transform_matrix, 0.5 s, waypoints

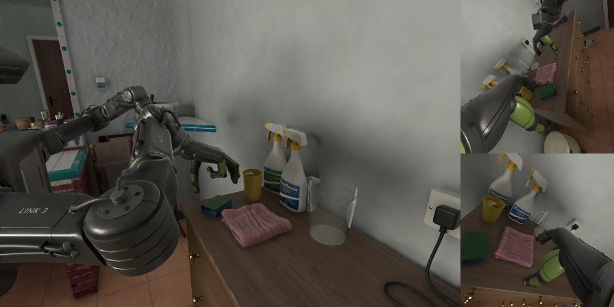R 509 -154 167, 19 -2 -98, 95 -23 19, 87, tips 15 -4 124, 24 98 125, 7 98 125, -10 40 66, -21 39 59. L 442 110 209, 10 -15 -98, -54 82 -18, 83, tips 15 2 124, 24 -96 125, 6 -96 125, -10 -40 66, -22 -39 60. Camera 282 -696 427, 43 86 -29, 89 -45 -2
right matrix: 0.231 0.954 0.192 0.509 0.972 -0.233 -0.016 -0.154 0.029 0.191 -0.981 0.167; gripper: 0.087; thumb: 0.015 -0.004 0.124; index: 0.024 0.098 0.125; middle: 0.007 0.098 0.125; ring: -0.010 0.040 0.066; little: -0.021 0.039 0.059
left matrix: -0.833 -0.544 0.102 0.442 -0.553 0.820 -0.150 0.110 -0.002 -0.181 -0.983 0.209; gripper: 0.083; thumb: 0.015 0.002 0.124; index: 0.024 -0.096 0.125; middle: 0.006 -0.096 0.125; ring: -0.010 -0.040 0.066; little: -0.022 -0.039 0.060

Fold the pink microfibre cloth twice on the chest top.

right matrix: 0.073 0.975 0.210 0.480 0.997 -0.075 0.000 -0.172 0.015 0.209 -0.978 0.195; gripper: 0.096; thumb: 0.015 -0.012 0.123; index: 0.024 0.106 0.124; middle: 0.006 0.106 0.125; little: -0.021 0.040 0.058
left gripper: 0.096; thumb: 0.015 0.012 0.123; index: 0.024 -0.105 0.124; middle: 0.007 -0.106 0.125; ring: -0.010 -0.040 0.065; little: -0.021 -0.039 0.060
